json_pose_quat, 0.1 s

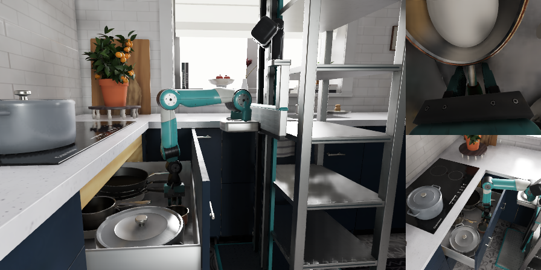R 557 21 550, -1 10 -99, 100 10 0, 34. Camera 503 1078 1066, -7 -98 -16, -100 8 0
{"arm": {"position": [0.557, 0.021, 0.550], "rotation": [0.038, -0.671, -0.739, -0.036], "gripper": 0.034}}

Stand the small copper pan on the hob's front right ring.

{"arm": {"position": [0.558, 0.021, 0.551], "gripper": 0.000}}
